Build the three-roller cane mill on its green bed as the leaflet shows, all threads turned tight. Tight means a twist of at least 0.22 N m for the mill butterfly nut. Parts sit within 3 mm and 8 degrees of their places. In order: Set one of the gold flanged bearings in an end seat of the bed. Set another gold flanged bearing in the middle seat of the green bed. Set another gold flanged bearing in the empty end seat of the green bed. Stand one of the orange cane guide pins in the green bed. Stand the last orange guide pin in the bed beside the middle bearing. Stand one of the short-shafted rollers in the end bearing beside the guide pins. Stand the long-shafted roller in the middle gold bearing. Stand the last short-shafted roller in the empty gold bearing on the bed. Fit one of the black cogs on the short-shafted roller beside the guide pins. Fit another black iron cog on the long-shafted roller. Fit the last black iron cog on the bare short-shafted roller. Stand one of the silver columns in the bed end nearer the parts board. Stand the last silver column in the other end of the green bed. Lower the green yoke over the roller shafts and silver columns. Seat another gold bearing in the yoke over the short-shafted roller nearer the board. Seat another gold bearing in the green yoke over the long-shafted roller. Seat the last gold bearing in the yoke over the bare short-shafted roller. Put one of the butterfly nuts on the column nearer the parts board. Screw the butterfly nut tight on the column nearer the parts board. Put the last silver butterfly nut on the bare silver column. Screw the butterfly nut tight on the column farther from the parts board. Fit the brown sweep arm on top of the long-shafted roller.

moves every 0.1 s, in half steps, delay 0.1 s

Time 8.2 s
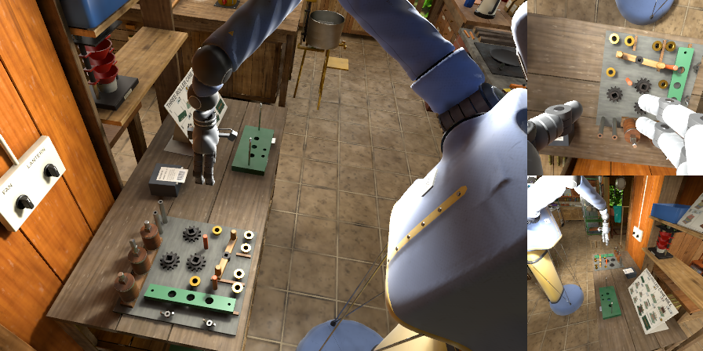C547 R470691429501600500491500400064t500450677i515536678m485536678e541558496

R510562503500492503500t500512500i500497500m500497500e487538509
R508562504500492500500t500501500i500499500m500499500
R507562503500492500500t500507499i500493499m500493499
R507562503500490500500t500504500i500499500m500499500e486554515
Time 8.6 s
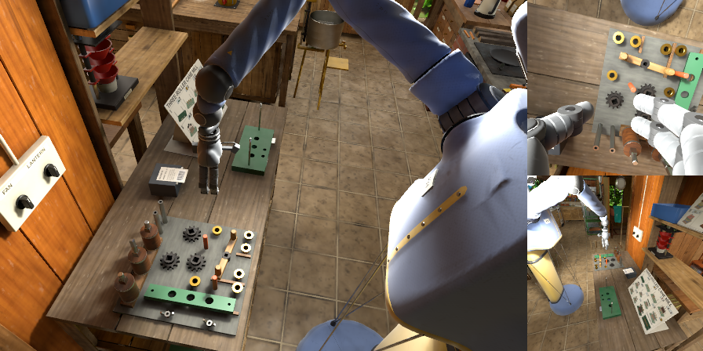C547 R471705430501600500498500400047t500462677i515532678m485532678e538565498

R507562500498490501500t500505500e489574525
R506560501500492503500t500505499i500498499m500498499e489572523
R506562501501492502500t500502500i500501500m500501500e487554509
R504562499500492500500e484548502
